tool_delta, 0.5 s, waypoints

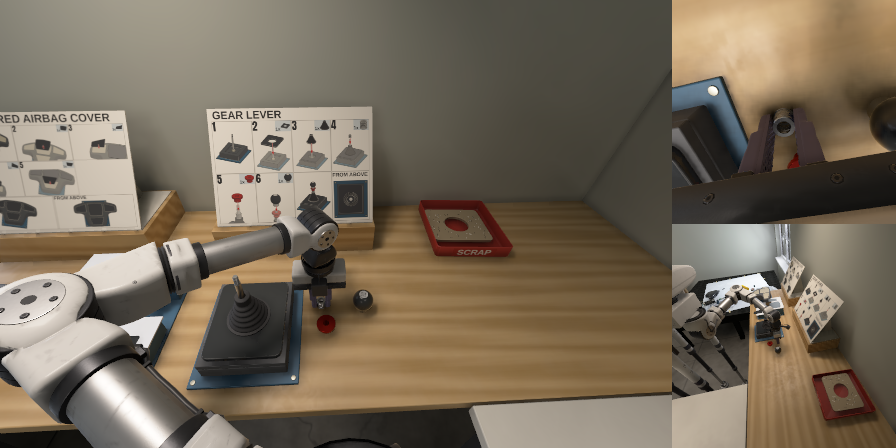R -35 557 392, 1 100 0, 100 -1 5, 21. Base. Camera 575, 0 63 77, 100 0 0

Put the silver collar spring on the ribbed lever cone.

R497489331500500500495 B500500500
